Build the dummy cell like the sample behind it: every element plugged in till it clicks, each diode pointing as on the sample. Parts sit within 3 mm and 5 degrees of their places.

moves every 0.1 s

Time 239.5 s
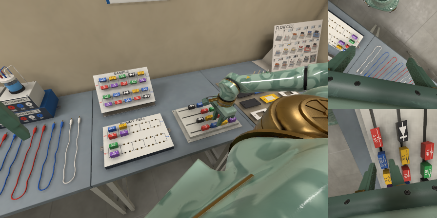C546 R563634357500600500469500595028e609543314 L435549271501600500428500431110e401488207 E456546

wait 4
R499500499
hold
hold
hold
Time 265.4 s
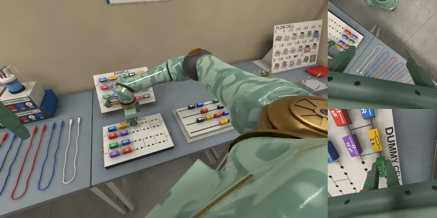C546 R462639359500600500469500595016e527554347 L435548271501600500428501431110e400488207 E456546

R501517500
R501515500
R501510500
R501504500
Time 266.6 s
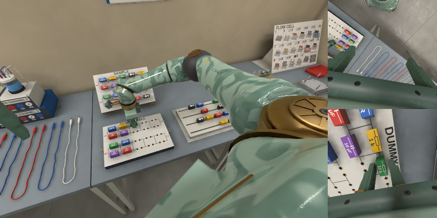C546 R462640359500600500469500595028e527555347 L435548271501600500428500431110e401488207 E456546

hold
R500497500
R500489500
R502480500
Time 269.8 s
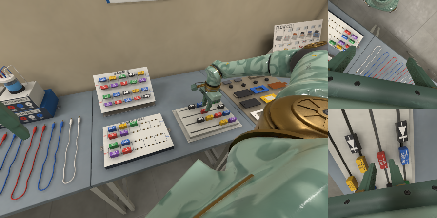C546 R555634381500600500468500595028e594544331 L435548271501600500428500431110e401488207 E456546

hold
hold
R500500500
hold
R500504500
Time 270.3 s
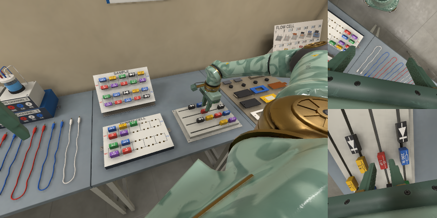C546 R555634381500600500468500595028e594544331 L435548271501600500428500431110e401488207 E456546

R500511500
R501515499
R500514500
R500510500
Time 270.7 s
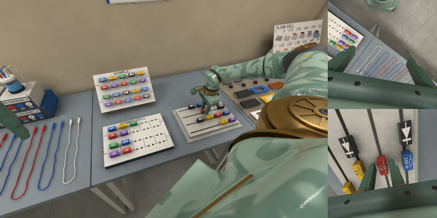C546 R555640381500600500468500595028e592545333 L435548271501600500428500431110e401488207 E456546

R500505500
R500502499
hold
hold
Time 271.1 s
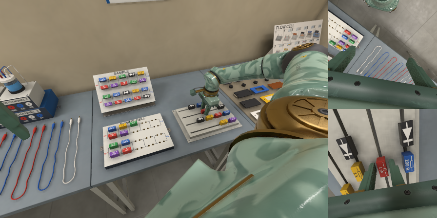C546 R555641381500600500468500595028e591545333 L435548271501600500428500431110e401488207 E456546

R500500500500500500472
hold
hold
hold
R501498499
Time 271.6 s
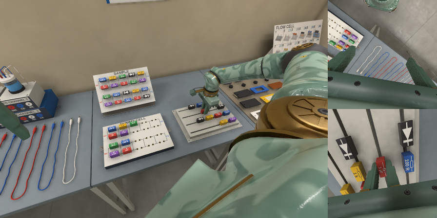C546 R555641381500600500468500595016e591545334 L435548271501600500428500431110e401488207 E456546

R500491499
R500482500
R500475500
R498472499
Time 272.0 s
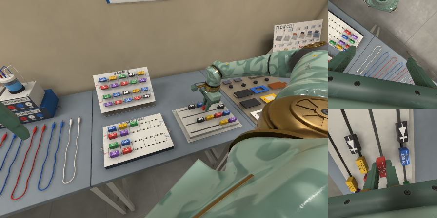C546 R555633381500600500469500595016e594544331 L435548271501600500428500431110e401488207 E456546

R492480497
R484491494
R470495490
R460496486
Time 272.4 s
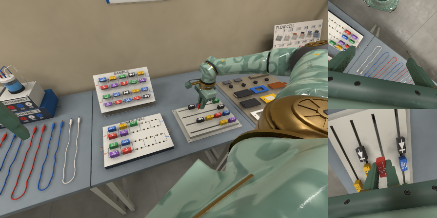C546 R545628378500600500469500595016e594543331 L435548271501600500428500431110e400488207 E456546

R455497484
R452499482e477500517
R452500482e473498518
R452499483
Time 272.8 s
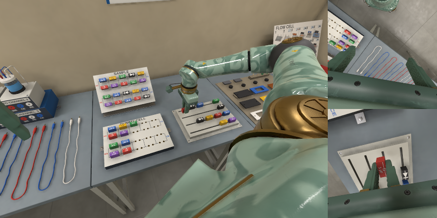C546 R524628370500600500469500595016e584544338 L435549271501600500428500431110e400488207 E456546

R452500482
R452500482
R452499482
R452499483
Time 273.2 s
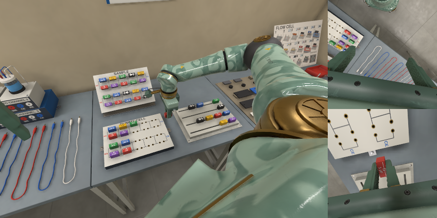C546 R503628362501600500469500595016e569545345 L435549271501600500428500431110e400488207 E456546

R452500483
R452500482e458502509
R453500482e458502506
R453501483e458505503
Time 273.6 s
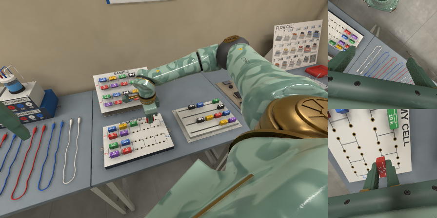C546 R481628355501600500469500595016e551547349 L435549271501600500428500431110e401488207 E456546

R457507484e460509500
R463512486e463510498
R473512490500500501500
R484509494
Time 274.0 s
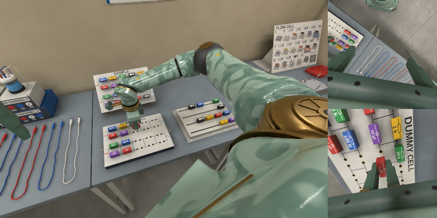C546 R467633349501600500469500595016e535550349 L435549271501600500428500431110e401488207 E456546

R493504497
R498501499
hold
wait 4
R501499500
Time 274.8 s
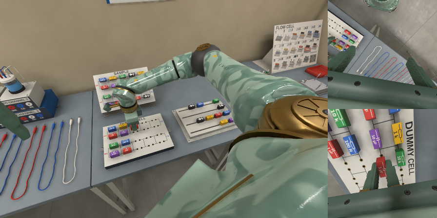C546 R466634349500600500469500595016e533551348 L435549271501600500428500431110e401488207 E456546

hold
R501500500
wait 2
R500503499
R500507499
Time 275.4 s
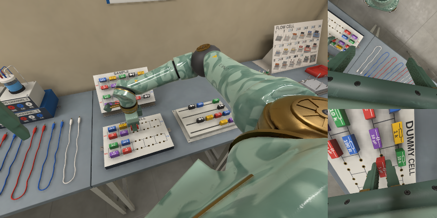C546 R466635349500600500469500595016e533552348 L435549271501600500428500431110e401488207 E456546

R500508500
R500507500
R500508499
R501511499
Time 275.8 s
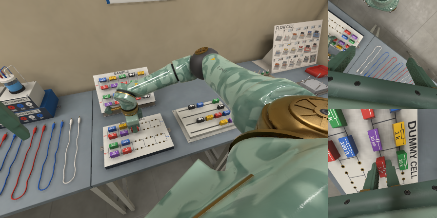C546 R466638349500600500469500595016e532554348 L435549271501600500428501431110e401488207 E456546

R501515500
R501518500
R501516500
hold
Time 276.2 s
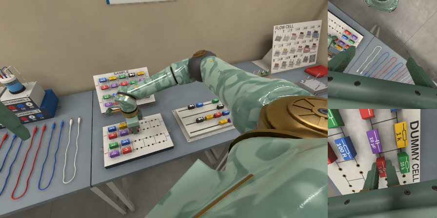C546 R465641350500600500469500595016e531556348 L435549271501600500428501431110e400488208 E456546

R502505500
R502499500
R501497500
hold
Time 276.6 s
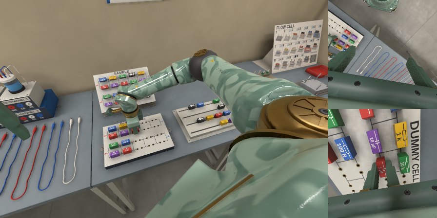C546 R466640349500600500469500595016e532555347 L435549271501600500428500431110e401488207 E456546

R501497500
hold
R501497500500500500512
hold
